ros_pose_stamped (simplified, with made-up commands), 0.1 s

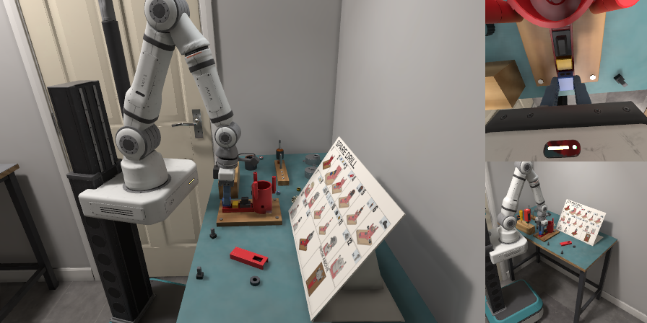R 351 10 66, -8 -2 -100, 25 -97 0, 25. Camera 667 -790 564, -28 88 -39, 96 28 -5
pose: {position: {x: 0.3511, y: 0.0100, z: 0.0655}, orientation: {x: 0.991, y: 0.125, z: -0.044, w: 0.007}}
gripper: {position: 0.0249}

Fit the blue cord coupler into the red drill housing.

pose: {position: {x: 0.3511, y: 0.0100, z: 0.0622}, orientation: {x: 0.991, y: 0.126, z: -0.044, w: 0.007}}
gripper: {position: 0.0161}
